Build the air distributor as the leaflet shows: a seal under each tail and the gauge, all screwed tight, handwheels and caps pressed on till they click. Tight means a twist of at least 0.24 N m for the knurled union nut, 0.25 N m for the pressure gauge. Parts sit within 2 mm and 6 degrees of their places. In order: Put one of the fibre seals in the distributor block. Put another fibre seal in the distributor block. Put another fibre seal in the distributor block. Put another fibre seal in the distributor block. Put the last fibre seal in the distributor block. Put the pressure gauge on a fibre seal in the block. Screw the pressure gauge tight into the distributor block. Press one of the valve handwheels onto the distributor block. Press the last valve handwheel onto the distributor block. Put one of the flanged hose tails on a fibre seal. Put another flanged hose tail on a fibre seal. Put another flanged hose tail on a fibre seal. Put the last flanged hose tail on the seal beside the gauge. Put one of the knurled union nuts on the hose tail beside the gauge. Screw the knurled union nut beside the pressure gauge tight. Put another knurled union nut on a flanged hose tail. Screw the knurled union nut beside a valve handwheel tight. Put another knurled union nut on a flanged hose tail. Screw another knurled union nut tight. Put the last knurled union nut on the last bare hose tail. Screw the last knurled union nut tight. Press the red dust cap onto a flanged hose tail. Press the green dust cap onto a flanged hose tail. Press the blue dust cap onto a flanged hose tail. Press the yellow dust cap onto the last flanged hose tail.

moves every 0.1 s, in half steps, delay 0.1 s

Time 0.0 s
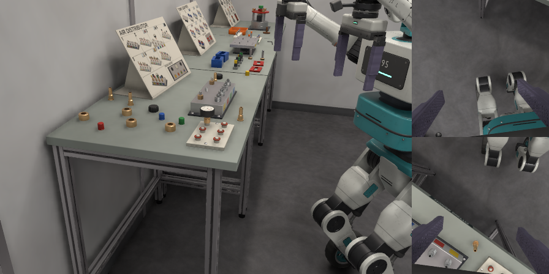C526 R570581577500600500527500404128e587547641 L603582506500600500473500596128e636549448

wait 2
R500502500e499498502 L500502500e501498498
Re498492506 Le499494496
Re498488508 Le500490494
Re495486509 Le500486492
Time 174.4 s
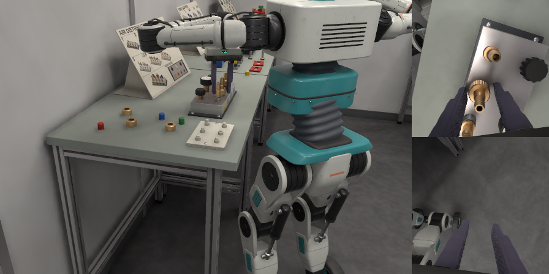C526 R655599658500600500593500537040e714555619 L517623599500600500402500480047e459563551

L500464500500498500500e499478504
L498448499500490500500e499470504
L494436498500478500500
L482428499498462499500
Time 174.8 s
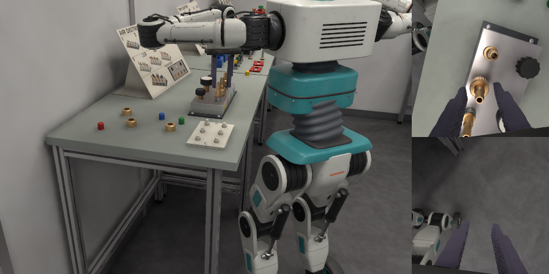C526 R655599658500600500593500537040e715554619 L516616599500600500403500477047e459559552

L465432499498452499500
L447448496500452500500
L439464496499456502500
L451476497498468501500
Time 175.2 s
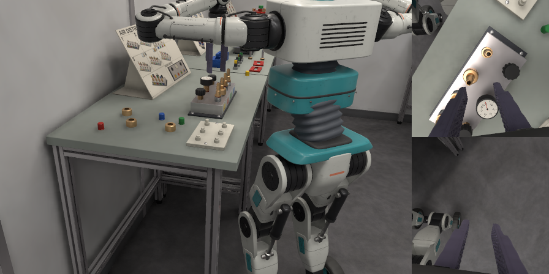C526 R655599658500600500593500537040e715554619 L509602598500600500415500448047e458553546

L469486500500480500500
L485494500
hold
hold
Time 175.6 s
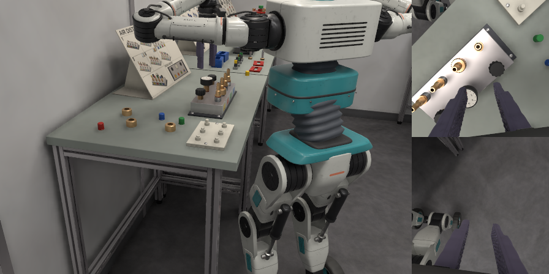C526 R655599658500600500593500537040e715554619 L502598597500600500425500434047e457552541

hold
hold
B500500502
B500500510
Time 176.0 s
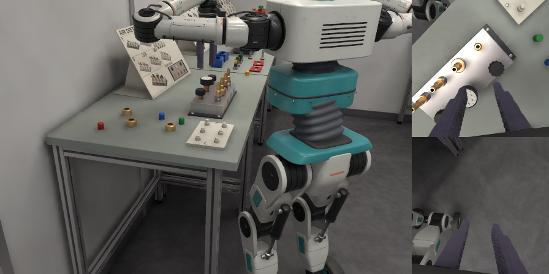C526 R655599658500600500593500537040e715554619 L502598597500600500425500434047e457552541

B500500523
B500500538
R498500501 L499500498 B500500550
B500500560
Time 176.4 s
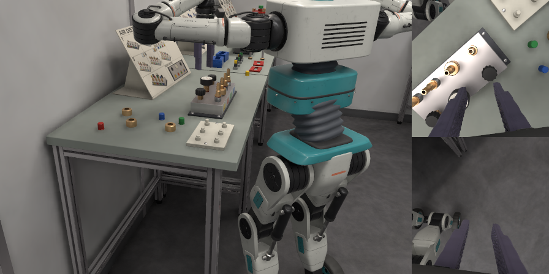C526 R648599662500600500590500543040e710554627 L499598591500600500429500429047e458552532

R498500499 B500500567
B500500570
L498500499498498499500 B500500571
B500500568
